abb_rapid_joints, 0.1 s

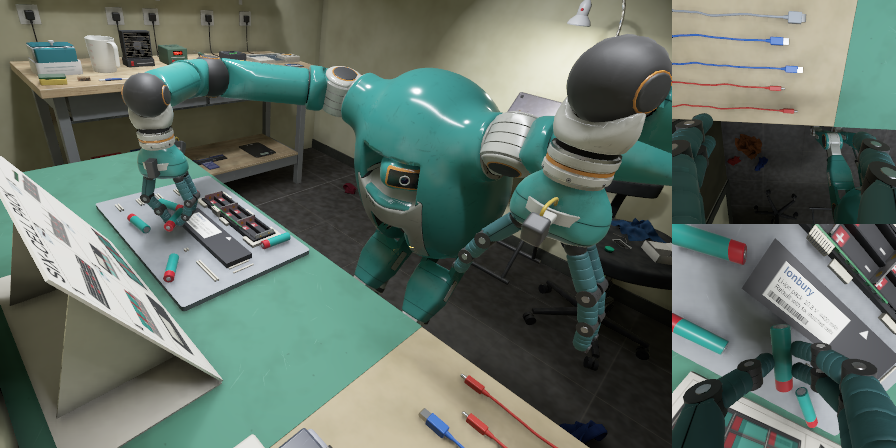R joints 109 61 -67 83 98 -94 -84, 577 -186 886, -6 8 -100, -66 75 10, 14, tips 0 -17 145, 12 14 147, -12 14 146. L joints 153 103 -105 100 -69 104 -63, 442 419 1037, 0 0 -100, 0 -100 0, 126, tips 0 75 145, 12 -74 147, -12 -74 147. Torso joints 370. Base. Camera 855 503 1324, -63 -58 -52, -72 69 10
T_ROB_R: MoveAbsJ [108.8,60.6,-67.3,82.7,98.3,-94.4,-83.8], vmax, fine, tool0;
T_ROB_R: g_MoveTo 13.6;
T_ROB_R: Set_thumb [0.0,-17.0,145.2];
T_ROB_R: Set_index [11.5,13.7,146.5];
T_ROB_R: Set_middle [-11.5,13.8,146.3];
T_ROB_L: MoveAbsJ [153.4,103.5,-105.1,100.3,-69.1,104.1,-62.8], vmax, fine, tool0;
T_ROB_L: g_MoveTo 126.1;
T_ROB_L: Set_thumb [0.0,75.1,145.4];
T_ROB_L: Set_index [11.5,-74.1,146.5];
T_ROB_L: Set_middle [-11.5,-74.1,146.5];
Set_torso [370.3];
Set_base [0.0,0.0,0.0];

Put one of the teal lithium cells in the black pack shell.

T_ROB_R: MoveAbsJ [106.1,65.9,-65.2,91.8,100.0,-90.6,-55.8], vmax, fine, tool0;
T_ROB_R: g_MoveTo 0.3;
T_ROB_R: Set_thumb [0.0,-9.4,142.6];
T_ROB_R: Set_index [11.5,8.3,144.4];
T_ROB_R: Set_middle [-11.5,8.2,144.3];
T_ROB_L: MoveAbsJ [153.3,103.5,-105.2,100.4,-69.1,104.1,-62.8], vmax, fine, tool0;
